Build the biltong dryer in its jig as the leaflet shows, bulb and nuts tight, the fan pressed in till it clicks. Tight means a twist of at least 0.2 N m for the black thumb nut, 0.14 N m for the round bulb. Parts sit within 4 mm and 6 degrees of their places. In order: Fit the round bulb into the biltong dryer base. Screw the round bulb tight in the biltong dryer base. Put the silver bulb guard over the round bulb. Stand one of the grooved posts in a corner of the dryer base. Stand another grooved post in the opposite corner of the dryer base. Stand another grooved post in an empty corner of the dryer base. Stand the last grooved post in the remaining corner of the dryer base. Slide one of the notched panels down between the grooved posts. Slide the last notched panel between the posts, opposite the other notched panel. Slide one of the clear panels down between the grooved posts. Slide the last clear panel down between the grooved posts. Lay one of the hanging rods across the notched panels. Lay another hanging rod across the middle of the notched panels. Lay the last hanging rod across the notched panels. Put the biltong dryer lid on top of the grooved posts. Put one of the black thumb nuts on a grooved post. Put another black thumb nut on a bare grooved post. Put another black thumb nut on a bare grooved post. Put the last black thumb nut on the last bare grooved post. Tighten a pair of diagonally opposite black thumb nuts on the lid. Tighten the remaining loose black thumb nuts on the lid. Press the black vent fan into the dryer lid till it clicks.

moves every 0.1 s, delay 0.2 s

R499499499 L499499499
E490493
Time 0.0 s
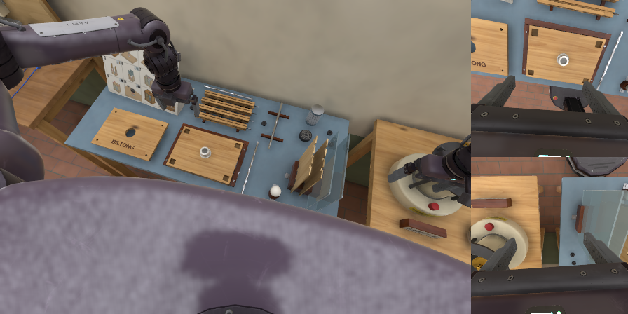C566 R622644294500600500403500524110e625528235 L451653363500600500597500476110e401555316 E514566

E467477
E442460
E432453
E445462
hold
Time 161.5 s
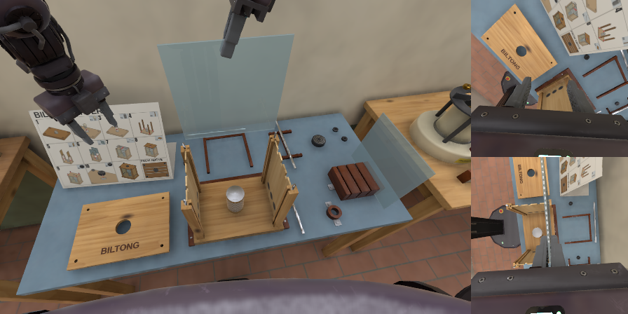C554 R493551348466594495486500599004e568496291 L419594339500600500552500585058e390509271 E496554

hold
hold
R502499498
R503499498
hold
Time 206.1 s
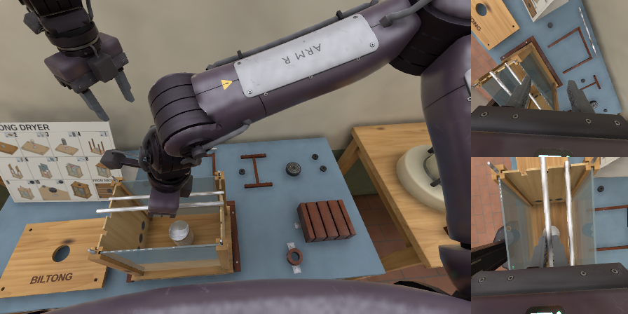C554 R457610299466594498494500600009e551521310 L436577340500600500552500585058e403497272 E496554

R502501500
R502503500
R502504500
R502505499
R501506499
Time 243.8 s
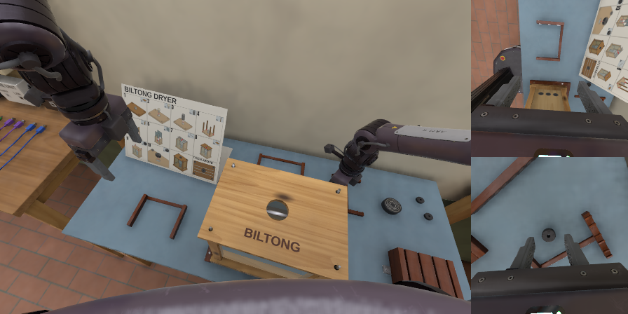C554 R590677344500600500572500570048e608557291 L437594320500600499529500596094e386510268 E496554

R499516498
R500515499
R499508499
hold
R500499499
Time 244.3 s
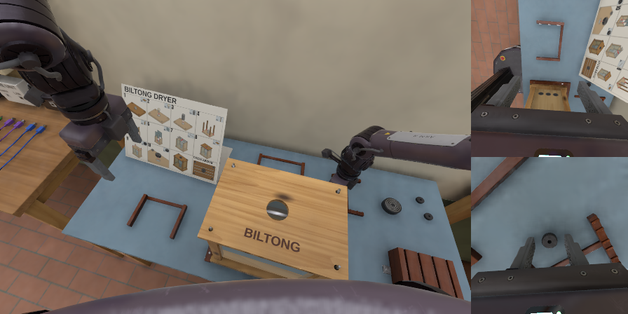C554 R590684343500600500572500570048e606561292 L437594320500600499529500596094e386510268 E496554

R500499499500500500460
R500499499500500500460
R500499499500500500460
hold
hold
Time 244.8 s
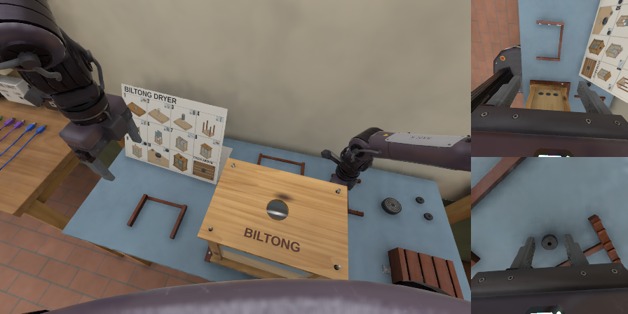C554 R590684343500600500572500570048e606561293 L437594320500600499529500596094e386510268 E496554

R500499499500500500466
hold
hold
R499499499
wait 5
R500487499
R498475499
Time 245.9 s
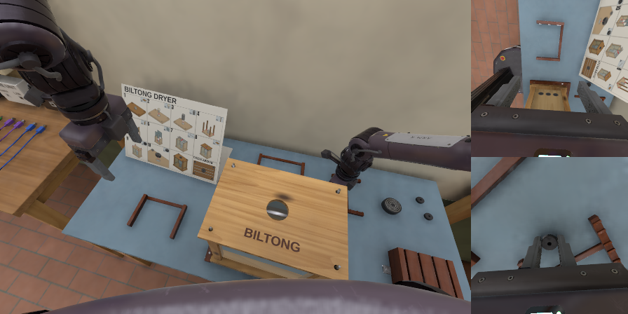C554 R590684343500600500572500570025e606561293 L437594320500600499529500596094e386510268 E496554

R492467498500498500500
R485463496500497499500
R479458495500496500500
R475454494499495500500
R473452494499494500500
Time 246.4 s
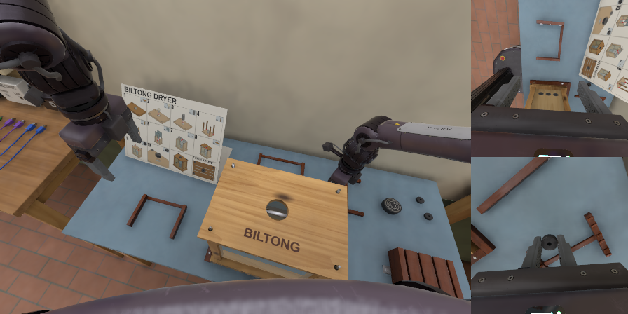C554 R586671343500600500570500571025e610554289 L437594320500600499529500596094e386510268 E496554

R472452494500494500500e499480500
R473453494499495500500
R473453494499494500500
R473453494499494500500
R473452494500494500500
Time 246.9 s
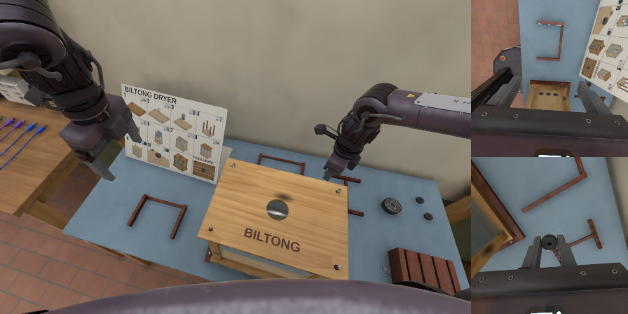C554 R572646340500600500562500578025e612544287 L437594320500600499529500596094e386510268 E496554

R472452494500494500500e488472507
R472453494499494500500e484462507
R472453494499495500500e481461506 L499500499
R470456493500495500500e479464504
R464463492500494500500e474465506
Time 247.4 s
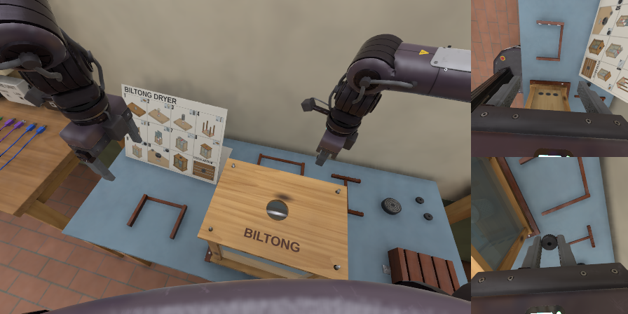C554 R557620338500600500553500585025e608530288 L437594320500600499529500596094e386510268 E496554

R458473490500493500500e471473511
R451486490500494500500e468484517
R448496489500494500500e465492521
R447500489499494501500e463495521
R446499489500494501500
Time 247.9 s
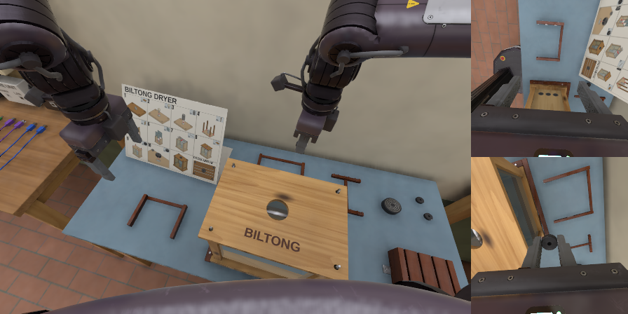C554 R536603334501600500543499590025e595514292 L437594320500600500529500596094e386510268 E496554

R447499488500494501500
R449499488500495501500
R455500490500495501500
R463500492501496500500 L501499499
R480499495
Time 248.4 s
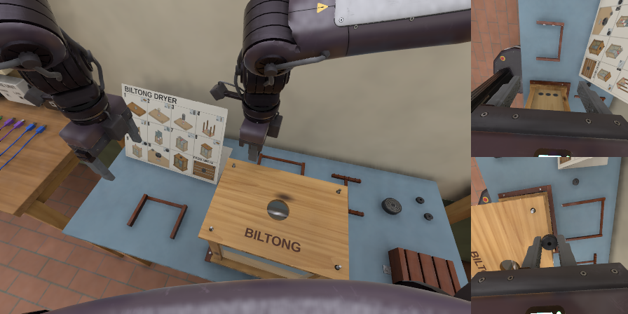C554 R505603328500600500532500595025e570512304 L438594320500600499529500596094e387510268 E496554

R495499498500499501500
R502499499
hold
hold
hold
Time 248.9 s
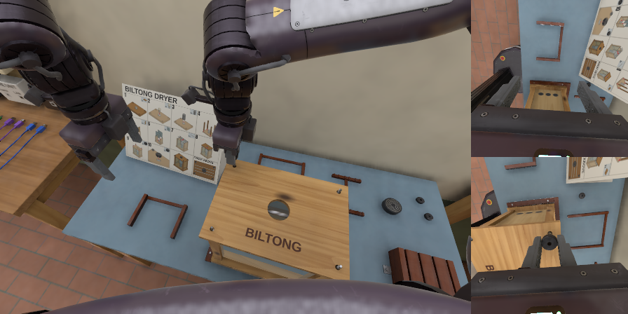C554 R497603327500600500529500596025e566512305 L438594320500600499529500596094e387510268 E496554

R501500499
hold
hold
hold
R503502499
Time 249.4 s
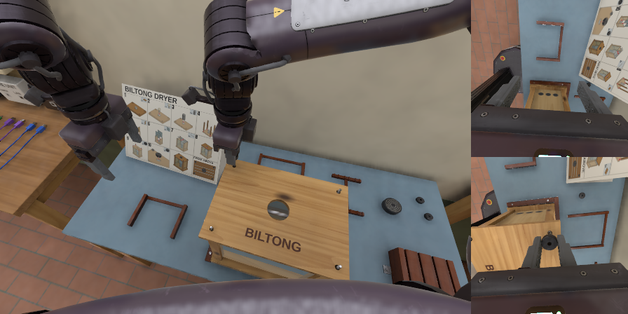C554 R497603327500600500529500596025e566512305 L438594320501600499529500596094e387510268 E496554

R504505499
R503509499
R502512499
R501511498
R501507498
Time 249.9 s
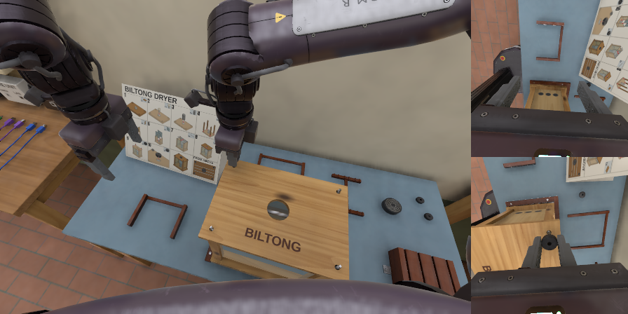C554 R498605327500600500529500596025e566513305 L438594320500600499529500596094e387510268 E496554

R501505499
R501505499
hold
hold
hold
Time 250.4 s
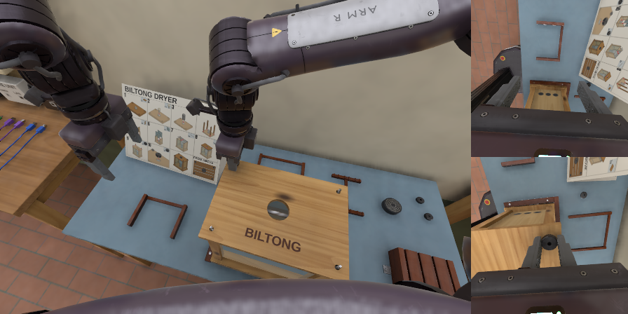C554 R498610327500600500529500596025e566516307 L438594320500600499529500596094e387510268 E496554

hold
hold
R502499498
hold
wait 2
R501501499
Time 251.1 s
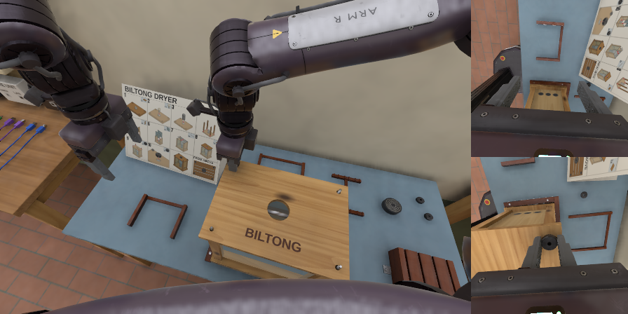C554 R498610326500600500529500596025e566516307 L438594320500600499529500596094e387510268 E496554

R501503499500500499515
hold
hold
R502500499
hold
hold
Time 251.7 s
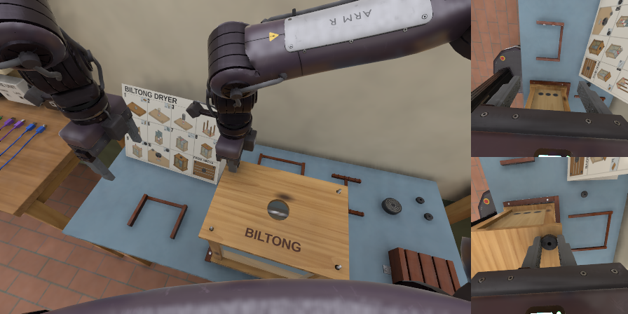C554 R498611326501600500529500596032e565516307 L438594320500600499529500596094e387510268 E496554

hold
hold
R500485499e500490495
R501472500
R502467503500499501500
R503469510500498502500e502483489
